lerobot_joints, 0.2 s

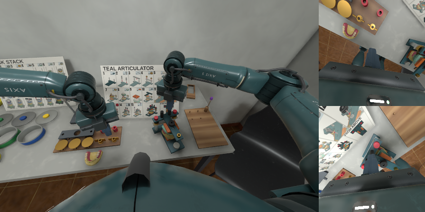R joints 79 32 -80 99 -99 95 -81, 458 -108 153, 1 0 -100, -54 -84 -1, 0. L joints 111 41 -118 123 -83 70 -87, 363 148 153, 0 0 -100, 27 -96 0, 0. Torso joints 405. Base. Head -8 46. Camera 106 -11 535, 69 -10 -72, -14 -99 0
{"right_j1.pos": 79.4, "right_j2.pos": 31.6, "right_j3.pos": -80.2, "right_j4.pos": 99.1, "right_j5.pos": -98.7, "right_j6.pos": 95.2, "right_j7.pos": -80.8, "right_grip.pos": 0, "left_j1.pos": 111.0, "left_j2.pos": 40.8, "left_j3.pos": -117.9, "left_j4.pos": 122.8, "left_j5.pos": -83.4, "left_j6.pos": 70.3, "left_j7.pos": -87.4, "left_grip.pos": 0, "t1.pos": 405.4, "forward.pos": 0.0, "left.pos": 0.0, "turn_left.pos": 0.0, "pan.pos": -7.9, "tilt.pos": 46.1}

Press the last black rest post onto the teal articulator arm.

{"right_j1.pos": 77.9, "right_j2.pos": 31.4, "right_j3.pos": -81.5, "right_j4.pos": 98.1, "right_j5.pos": -99.9, "right_j6.pos": 93.8, "right_j7.pos": -81.5, "right_grip.pos": 0, "left_j1.pos": 111.0, "left_j2.pos": 40.6, "left_j3.pos": -117.8, "left_j4.pos": 122.1, "left_j5.pos": -82.9, "left_j6.pos": 70.5, "left_j7.pos": -87.9, "left_grip.pos": 0, "t1.pos": 403.6, "forward.pos": 0.2, "left.pos": 0.1, "turn_left.pos": 0.0, "pan.pos": -7.9, "tilt.pos": 46.1}
